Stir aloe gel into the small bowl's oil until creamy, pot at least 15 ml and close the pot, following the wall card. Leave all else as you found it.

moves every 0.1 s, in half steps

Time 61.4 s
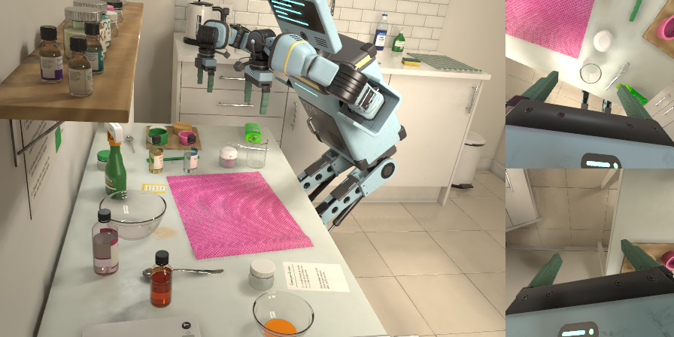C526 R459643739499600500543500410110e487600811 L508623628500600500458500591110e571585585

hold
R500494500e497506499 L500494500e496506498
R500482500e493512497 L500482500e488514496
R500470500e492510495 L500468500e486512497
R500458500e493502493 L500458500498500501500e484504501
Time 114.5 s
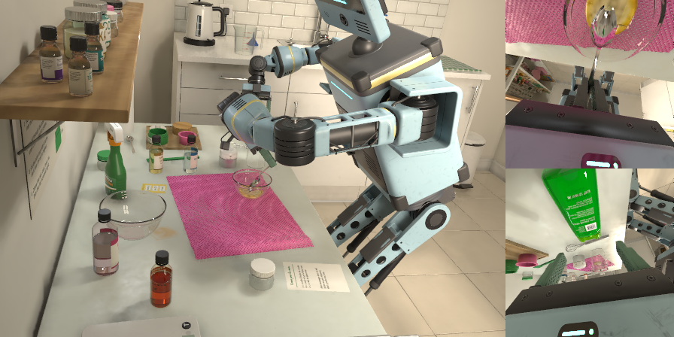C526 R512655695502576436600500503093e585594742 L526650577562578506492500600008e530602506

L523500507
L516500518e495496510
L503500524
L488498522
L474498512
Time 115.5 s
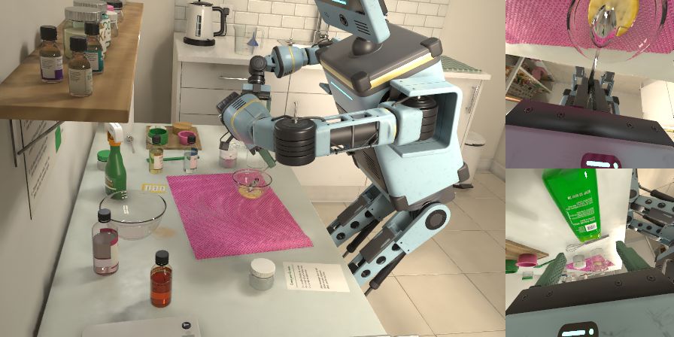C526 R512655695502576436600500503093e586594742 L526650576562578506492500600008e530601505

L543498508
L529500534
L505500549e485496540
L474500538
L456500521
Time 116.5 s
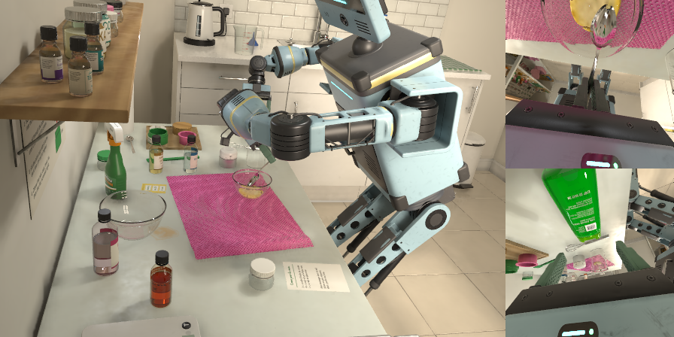C526 R512655695502576436600500503093e586594742 L525650584563578505492500600008e528601513

hold
hold
L490500480
L483500461
L499502458
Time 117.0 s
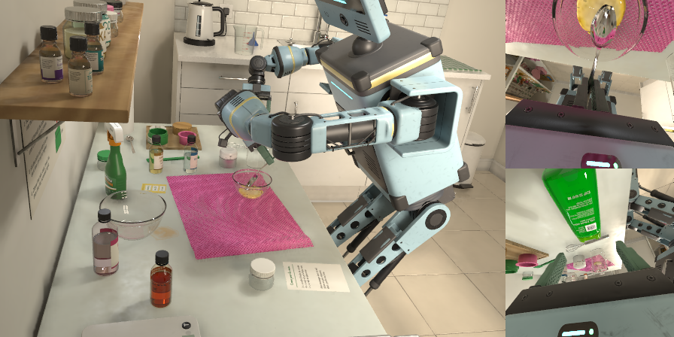C526 R512655695502576436600500503093e586594742 L523650580563578505492500600008e528601510

L525502468
L534500490
L531500511
L516500525
L501500528
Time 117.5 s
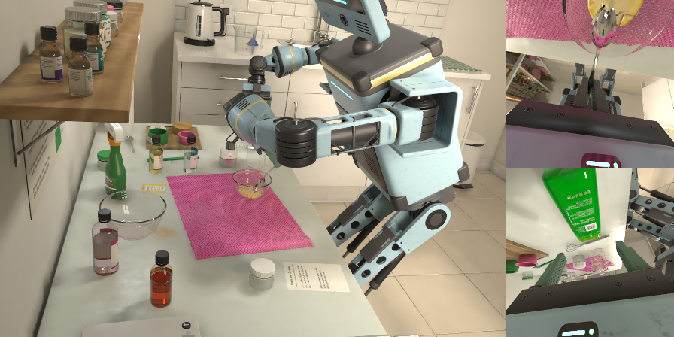C526 R512655695502576436600500503093e586594742 L530650579563578505492500600008e530602506

L485500521
L477500508
L479500492
L484500482
L497500476e504492481
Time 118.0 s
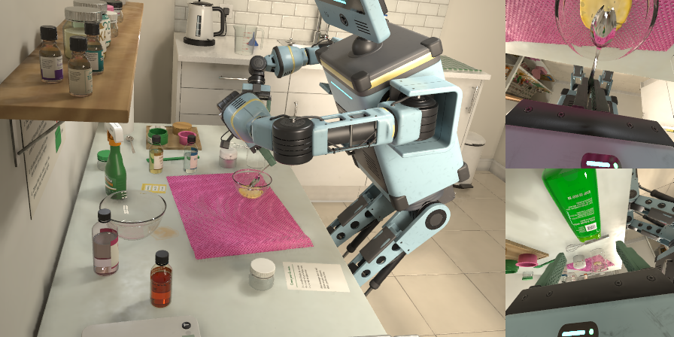C526 R512655695502576436600500503093e585594742 L526650580563578505492500600008e529602509

L511500476
L526498488
L534498505
L523498525
L505498537
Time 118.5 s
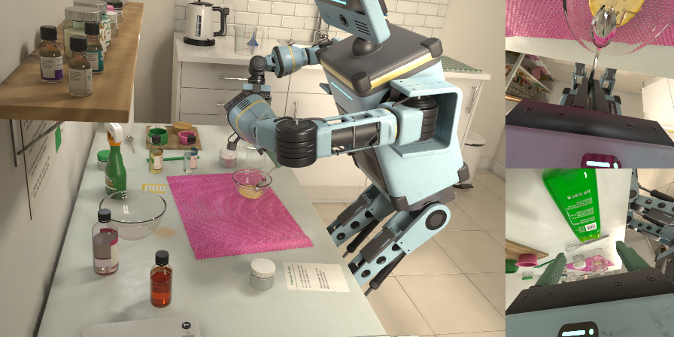C526 R512655695502576436600500503093e586594742 L531650579563578505492500600008e530602506

L479498534
L460500519
L458500489
L469500463
L497500454e511492462
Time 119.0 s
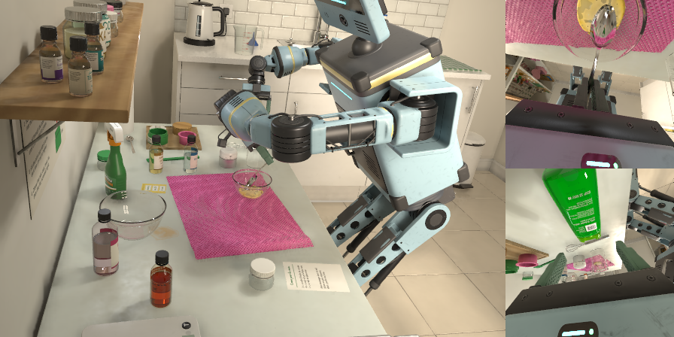C526 R512655695502576436600500503093e586594742 L523650580563578505492500600008e528601510

L526500460e514492455
L543500485
L544500513
L523500533
L500502540
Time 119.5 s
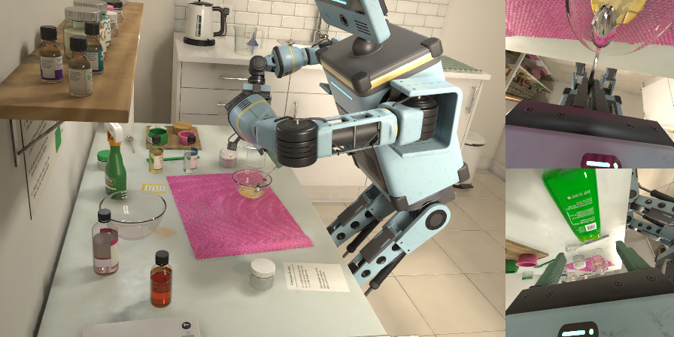C526 R512655695502576436600500503093e586594742 L531650579563578505492500600008e530601506

L479502530
L467500511
L472500489
L485500476
L500500474
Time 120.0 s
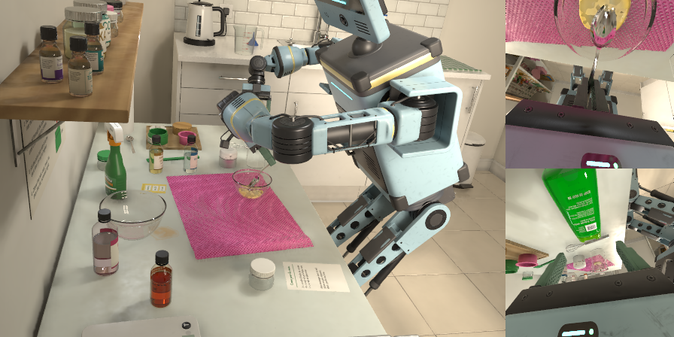C526 R512655695502576436600500503093e586594742 L525650580563578505492500600008e529601509

L513500480
L522500493
L524500504
L516498518
L503498527
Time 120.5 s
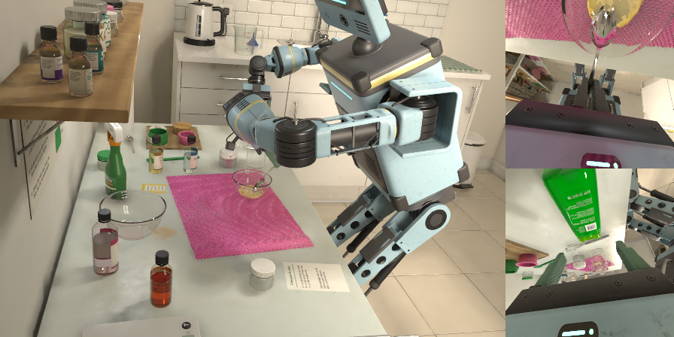C526 R512655695502576436600500503093e586594742 L530650579563578505492500600008e530602506

L486500526
L472500515e492492524
L467500493
L473500472
L496500460
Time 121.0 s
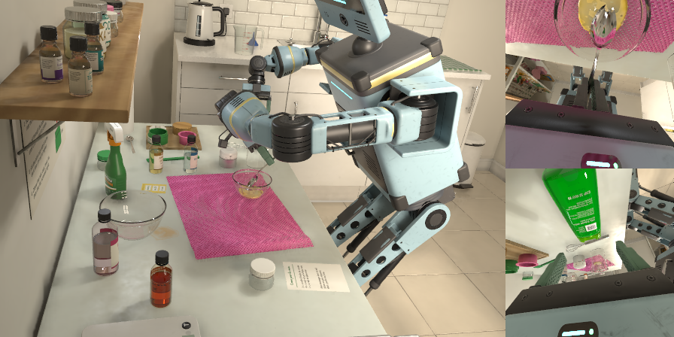C526 R512655695502576436600500503093e586594742 L524650580563578505492500600008e529601510

L521498463
L541498483
L547498510
L527498535
L507500548
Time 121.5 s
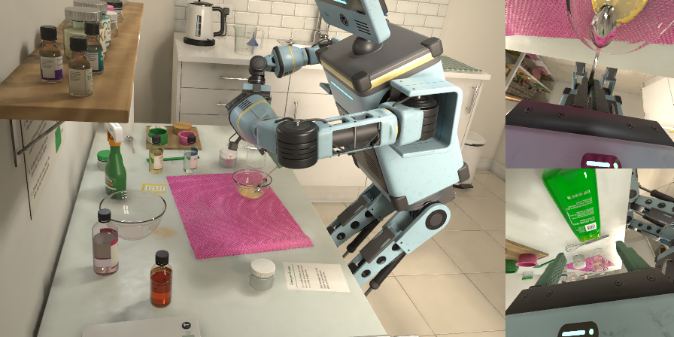C526 R512655695502576436600500503093e586594742 L532649579562578505492500600008e530602505

L498500534
hold
hold
hold
hold
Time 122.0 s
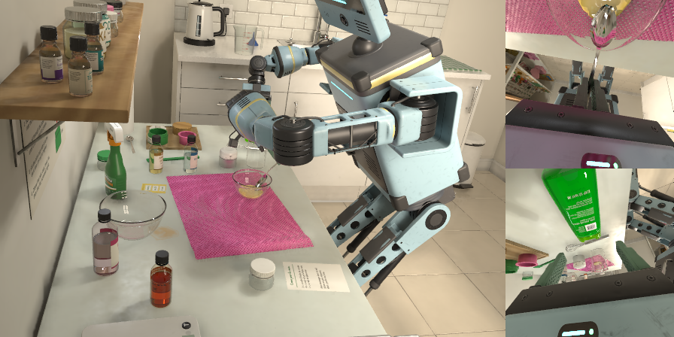C526 R512655695502576436600500503093e586594742 L531649583563578505492500600008e529602509

hold
hold
L476500503e494492513
L457502503e492490521
L459502488
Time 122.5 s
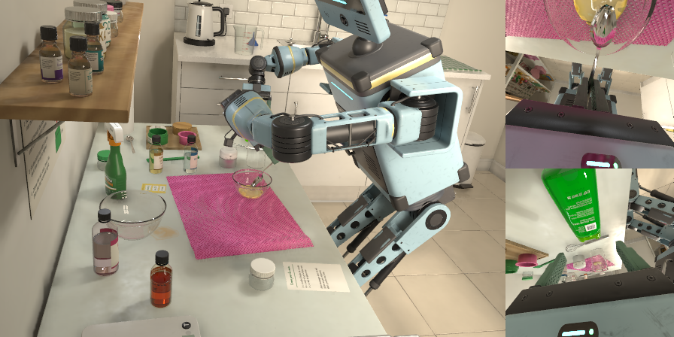C526 R512655695502576436600500503093e586594742 L528649583563578505492500600008e528601511

L475502468
L501502464
L522500474
L528500492
L527500509
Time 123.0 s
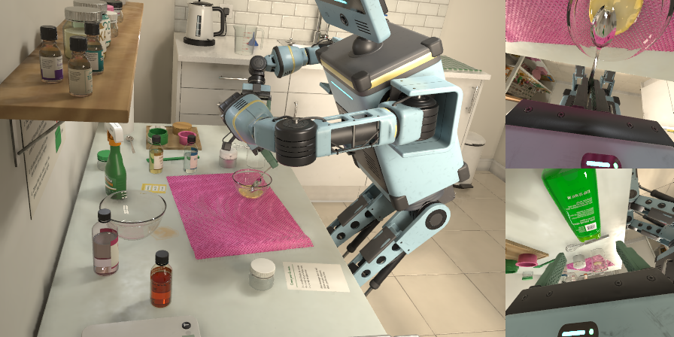C526 R512655695502576436600500503093e585594742 L527650577562578505492500600008e530601506

L516500521
L502498525
L487498520
L478500509
L477500493
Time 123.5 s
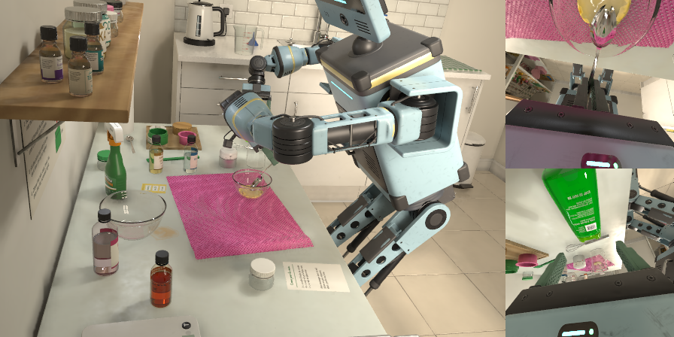C526 R512655695502576436600500503093e585594742 L527650582563578505492500600008e529602510

L480500480
L496500472
L515500471
L532500487e507494477
L538498507
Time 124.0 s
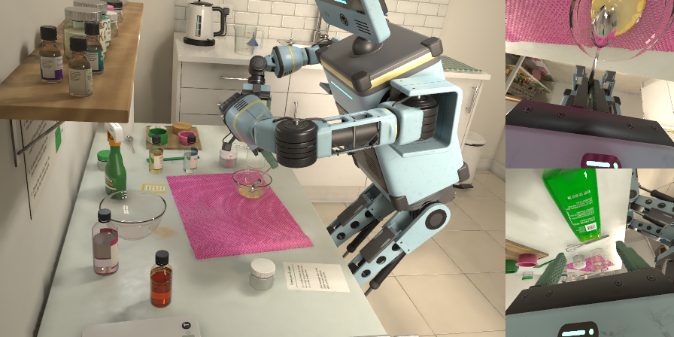C526 R512655695502576436600500503093e585594742 L528650576563578505492500600008e530601505

L525498529
L505498544
L476498537
L455498519
L456500487
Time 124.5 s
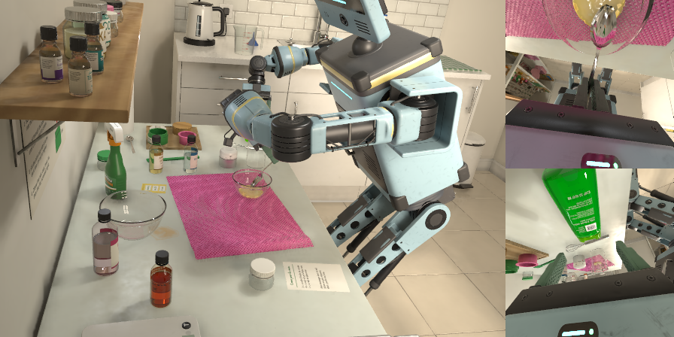C526 R512655695502576436600500503093e586594742 L526649584563578505492500600008e528601512

L471502462
L499502453
L527500464
L537500488
L536500512e501498494
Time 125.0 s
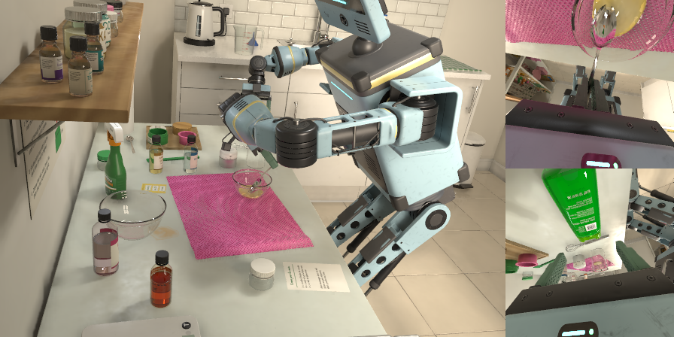C526 R512655695502576436600500503093e586594742 L528650576562578505492500600008e531602505

L521502529
L500500533
L482500523
L472500508
L477500493
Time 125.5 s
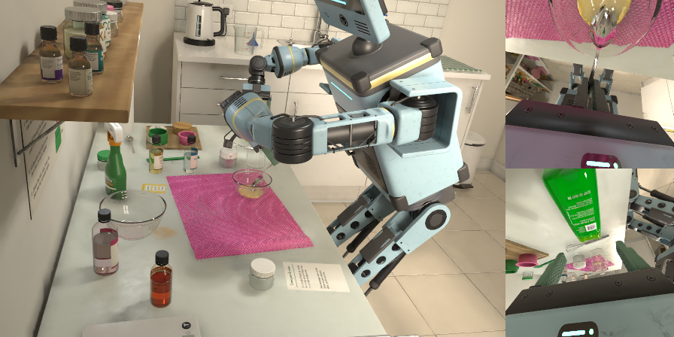C526 R512655695502576436600500503093e586594742 L527650582563578505492500600008e529601510

L485500481
L499500477
L512500478
L522500491
L527500504
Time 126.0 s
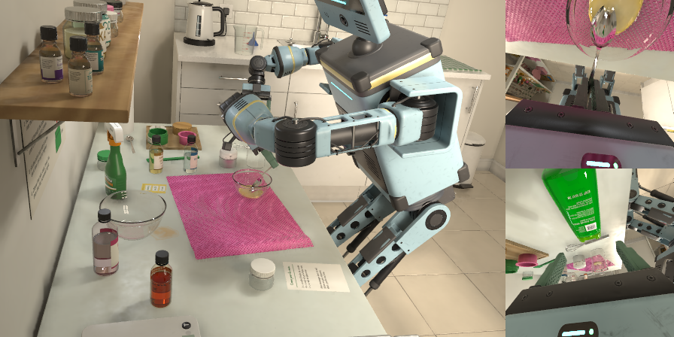C526 R512655695502576436600500503093e586594742 L528650577563578505492500600008e530602506

L518498521
L504498533
L483500530
L466500517e491492527
L461498491
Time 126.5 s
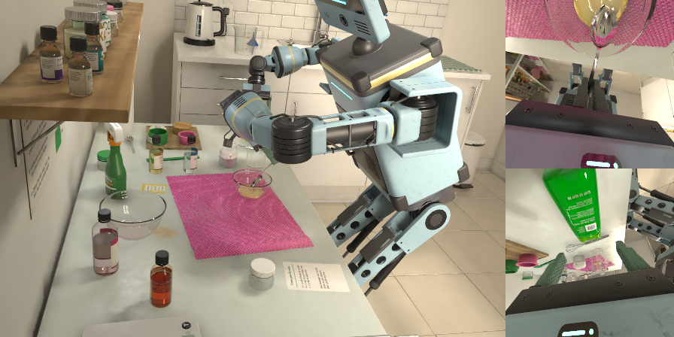C526 R512655695502576436600500503093e586594742 L526650583563578505492500600008e528602511

L470498467
L497500454
L526500460
L543500485
L546500509
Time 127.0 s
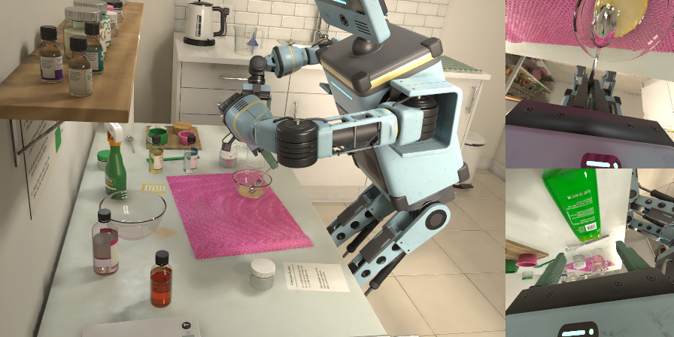C526 R512655695502576436600500503093e586594742 L528650575562578505492500600008e531601504

L529500512
L510498505
hold
L500500500
hold
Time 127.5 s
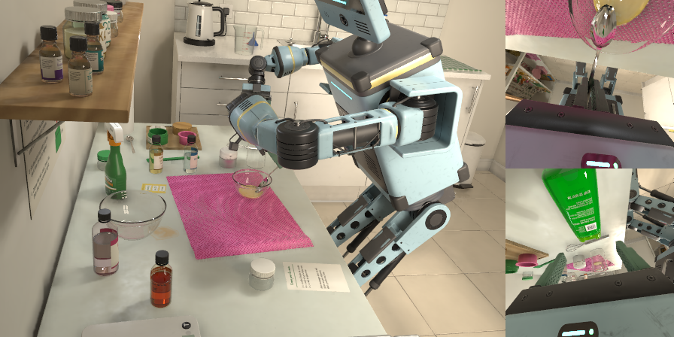C526 R512655695502576436600500503093e586594742 L532649577563578505492500600008e531602504

hold
hold
L496500524
L491500541e485496540
L475502535e486494537
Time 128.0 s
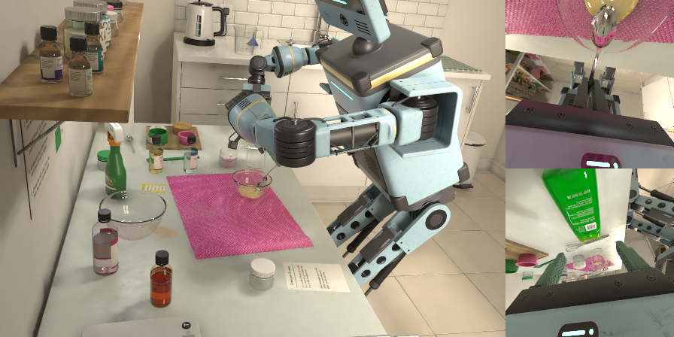C526 R512655695502576436600500503093e586594742 L531650581563578505492500600008e529602508

L461502513
L466502488
L482498471
L501500468
L517500478
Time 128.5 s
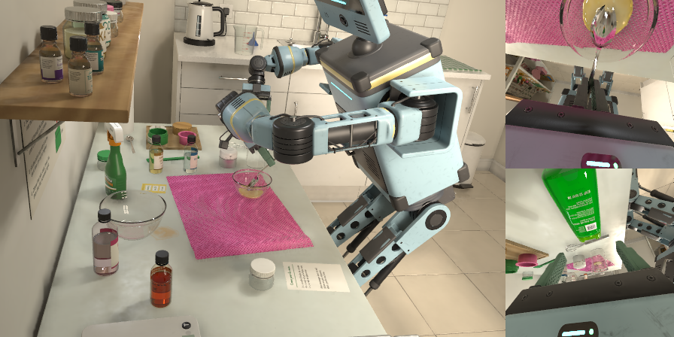C526 R512655695502576436600500503093e586594742 L525650578563578505492500600008e529601508

L525500494
L523500507
L513500517
L503500524
L488500522
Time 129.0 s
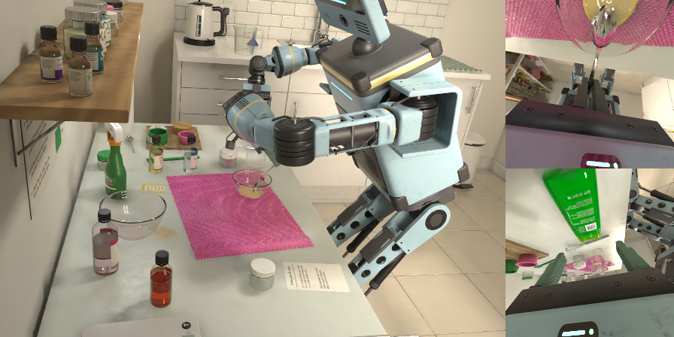C526 R512655695502576436600500503093e586594742 L529650581563578505492500600008e529602508

L475500513
L472500494
L478498476
L496498467
L518498465e512492464
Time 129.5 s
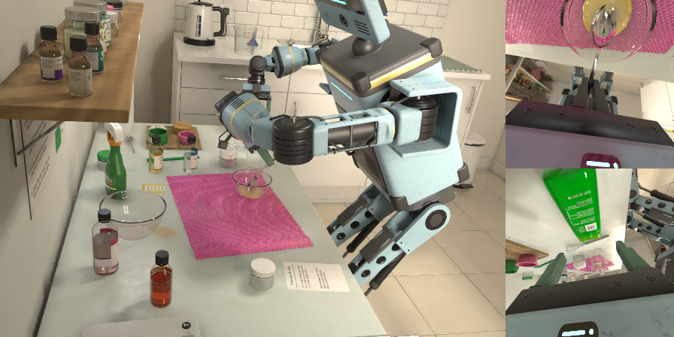C526 R512655695502576436600500503093e586594742 L524650578563578505492500600008e529602508

L537498484e511494469
L543498508e504500491
L529500534e493504519
L502498548
L474500538
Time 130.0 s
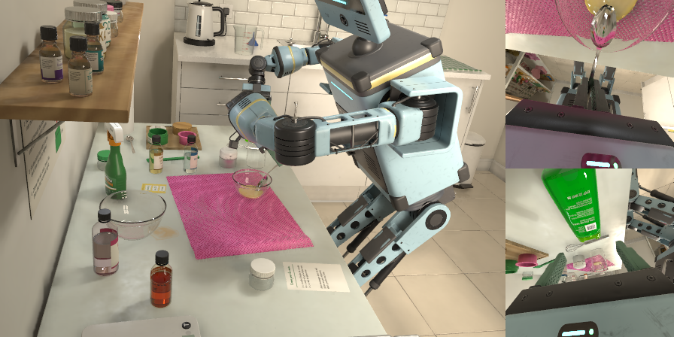C526 R512655695502576436600500503093e586594742 L531649582563578505492500600008e529601508

L456500516
L458502486
L473502465
L500502460
L523500469
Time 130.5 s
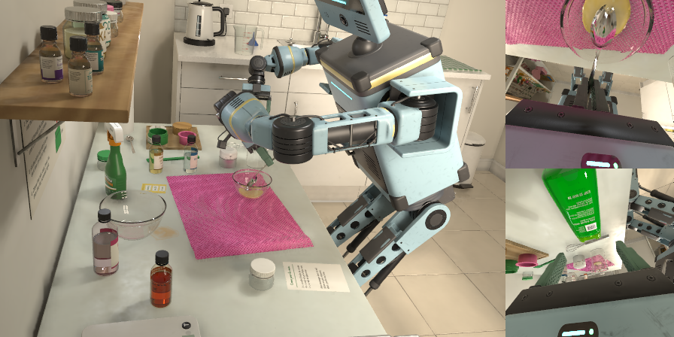C526 R512655695502576436600500503093e586594742 L524650578563578505492500600008e529601508

L533500489
L531500511
L518500524
L499500529e492496524
L485500521e490492525
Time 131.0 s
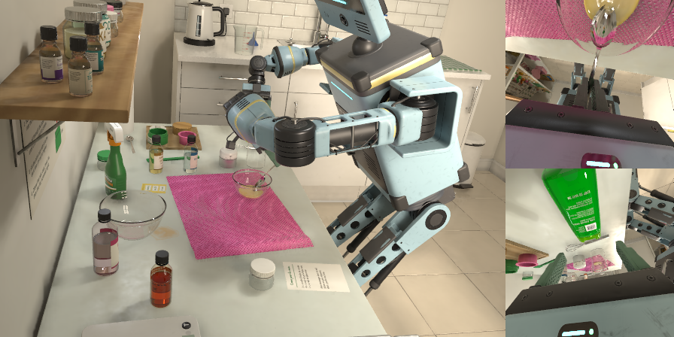C526 R512655695501576436600500503093e586594742 L529650581563578505492500600008e529602508

L477500508
L479500492
L484498482
L498500475
L513500475
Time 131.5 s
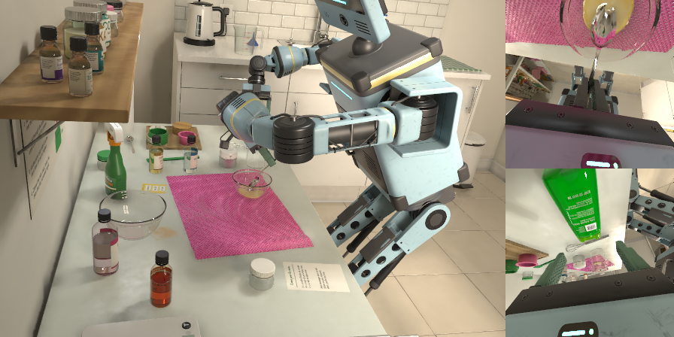C526 R512655695502576436600500503093e586594742 L525650578563578505492500600008e529601508

L526500488
L532500506
L523498525
L505498537
L479498534
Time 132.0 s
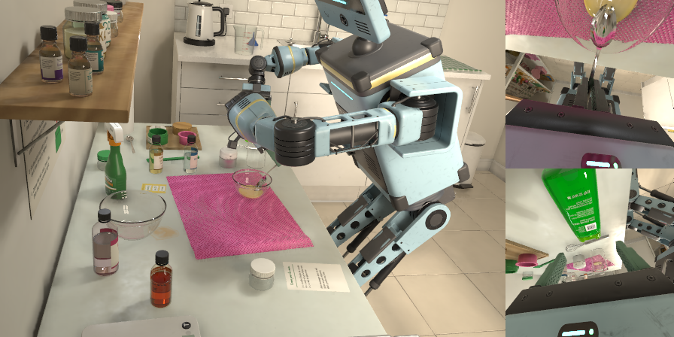C526 R512655695502576436600500503093e586594742 L531650581563578505492500600008e529602508

L460500519
L456500490
L469500465
L497500454e511492462
L523500457e515492453
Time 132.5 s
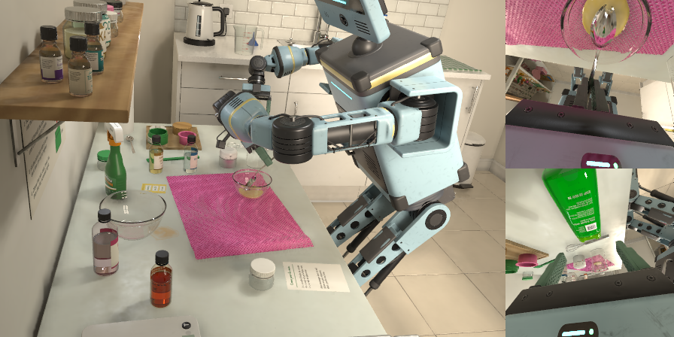C526 R512655695502576436600500503093e586594742 L523650578563578505492500600008e529601508

L522500474
L509500492
hold
hold
hold
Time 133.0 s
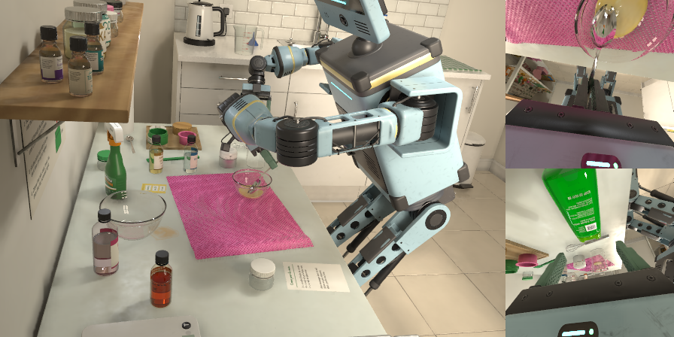C526 R512655695502576436600500503093e586594742 L526650574563578505492500600008e531600504

hold
hold
L504500502
L521504510
L536508522
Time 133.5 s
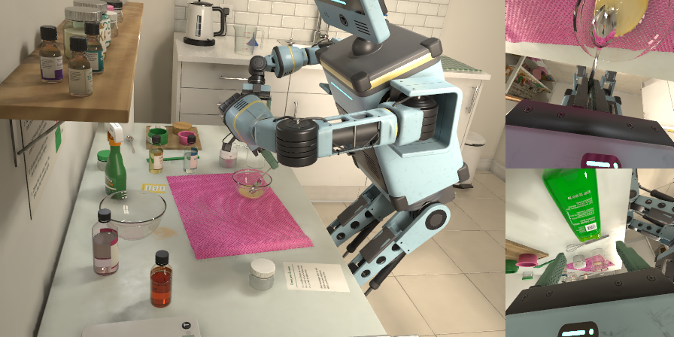C526 R512655695502576436600500503093e586594742 L528650575563578505492500600008e531601504

L524508534
L501504539
L479502527
L466500510
L470500490
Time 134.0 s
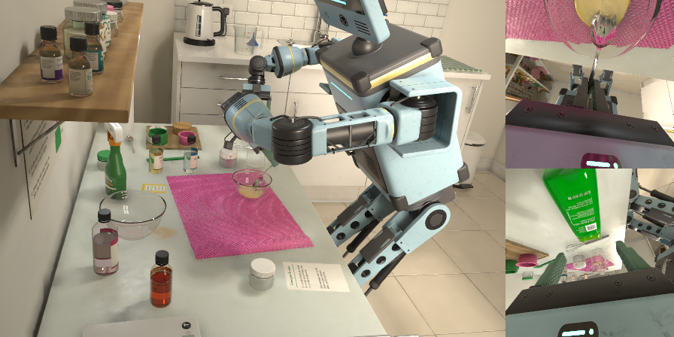C526 R512655695502576436600500503093e586594742 L527651583563578505492500600008e529602511

L483500477
L500500474
L515500479
L523500492
L525500506
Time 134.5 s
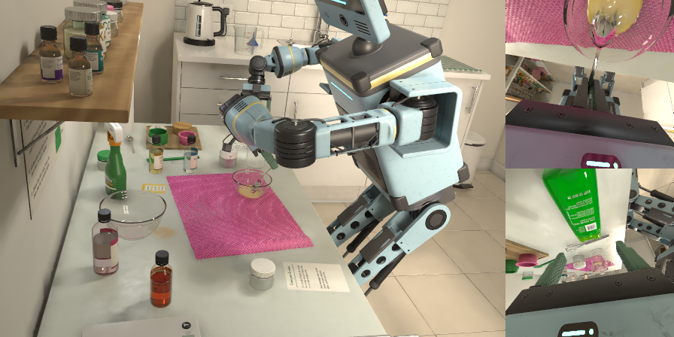C526 R512655695502576436600500503093e586594742 L528651578563578505492500600008e530602506

L515500519499500498500e496496512
L503500527
L486498526
L472500515
L467498493
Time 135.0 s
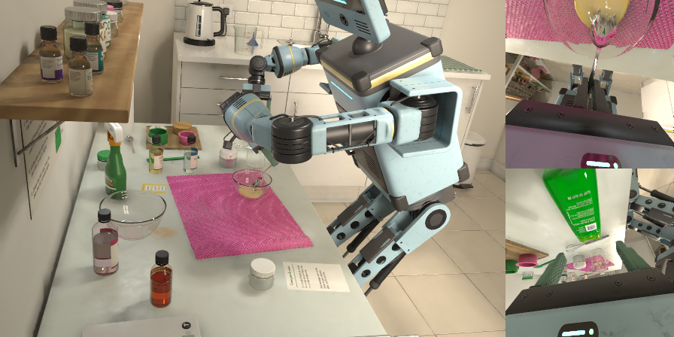C526 R512655695502576436600500503093e585594742 L527651583563577505492500600008e528602511

L473498472
L496498460
L523500462
L541500483
L545498512
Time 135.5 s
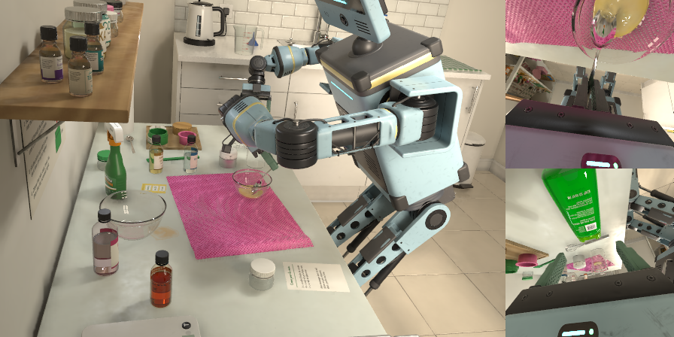C526 R512655695502576436600500503093e585594742 L527651575563578505491500600008e531602504

L527498535
L502500548e486496537
L476502537
L457502515
L461500487
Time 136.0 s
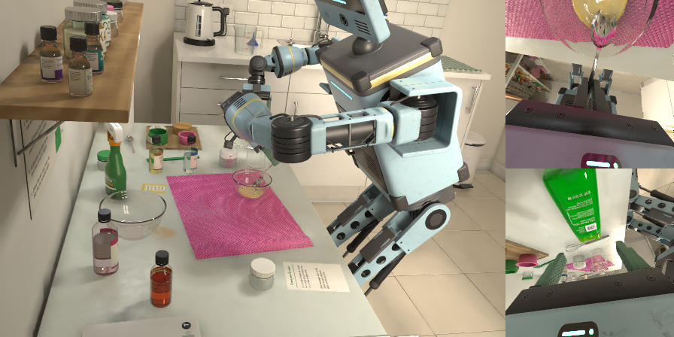C526 R512655695502576436600500503093e586594742 L527651584563577505492501600008e528602512

L477500467
L501500464
L521500473
L528500492
L525500510
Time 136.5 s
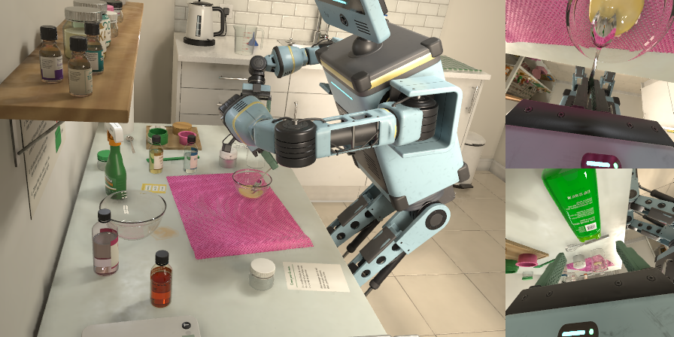C526 R512655695502576436600500503093e586594742 L528651577563578505492500600008e530602506

L516500521
L502500525
L486500519
L478500509
L477500493
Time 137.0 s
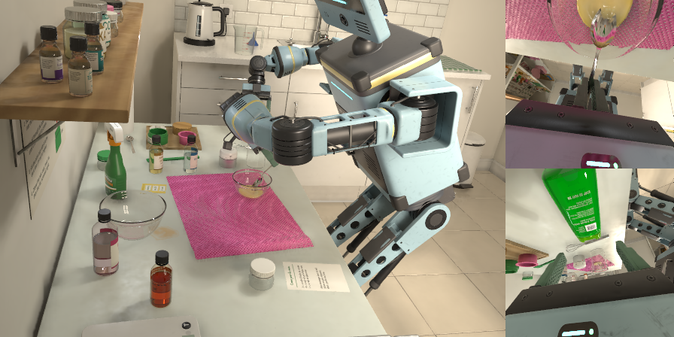C526 R512655695502576436600500503093e586594742 L527651582563577505492500600008e529603510

L481500481
L496500472
L515500471e510492467
L531500485
L538498507
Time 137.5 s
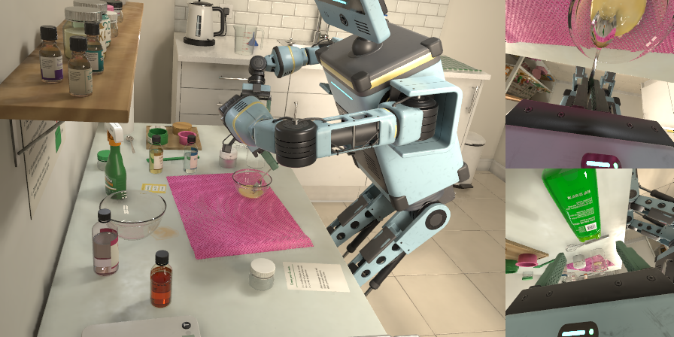C526 R512655695502576436600500503093e586594742 L528651576563578505492500600008e530602505

L527498531
L505498544
L476498537
L455500519
L456500487
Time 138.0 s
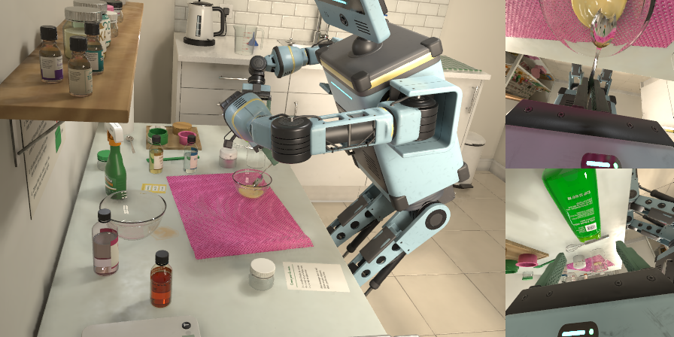C526 R512655695502576436600500503093e586594742 L526651584563577505492500600008e528602513

L469500465
L483500470
hold
hold
hold
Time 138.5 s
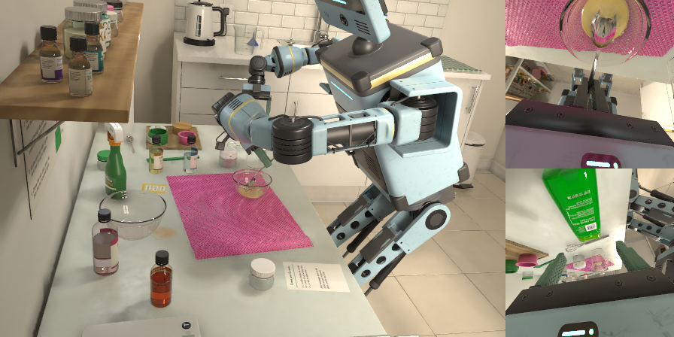C526 R512655695502576436600500503093e586594742 L522651579563577505492500600008e529602510

hold
hold
hold
hold
L514500484
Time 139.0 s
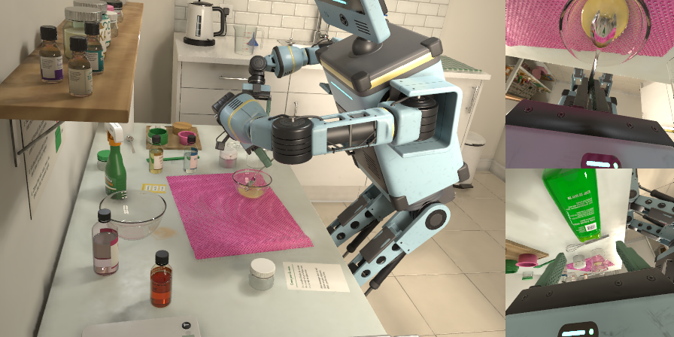C526 R512655695502576436600500503093e586594742 L522651579563577505492500600008e529602510

L531502473e513496461
L539502487
L538502511
L521500529
L498500534
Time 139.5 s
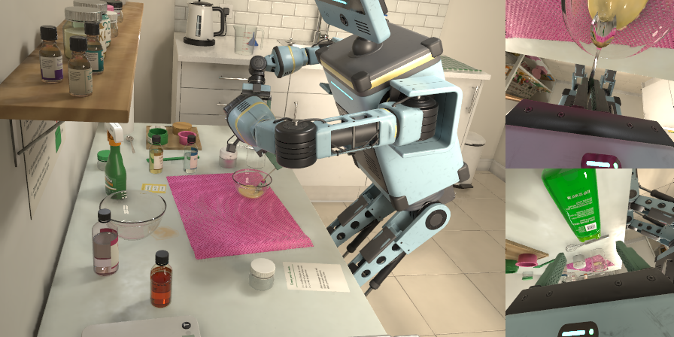C526 R512655695502576436600500503093e586594742 L530651579563578505492500600008e530602506

L482500523
L474500507501500502500
L476500492
L485500481
L499500477
